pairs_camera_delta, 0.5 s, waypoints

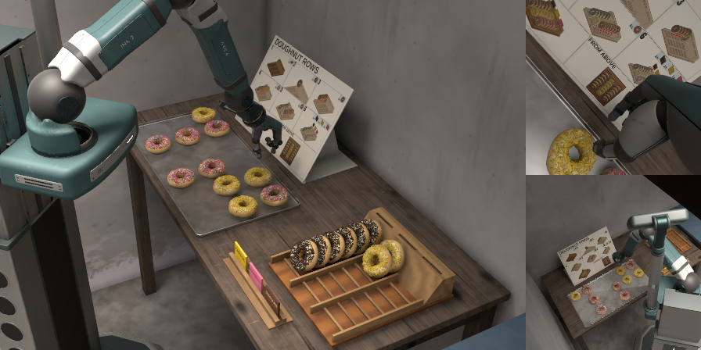R 10 -65 1887, -5 84 55, 79 -30 53, 20, tips 15 22 125, 15 72 126, 7 44 74. Base. Camera 1903, 1 -82 -57

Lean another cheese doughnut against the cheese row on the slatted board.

position x=-2 y=+56 z=+42 rotation rx=+0.0 ry=+0.1 rz=-0.2 grip=-1 thumb thumb_x=+0 thumb_y=+0 thumb_z=+0 index index_x=+0 index_y=+0 index_z=+0 middle middle_x=+0 middle_y=+0 middle_z=+0 | base forward=+0 left=+0 turn_left=+0.0
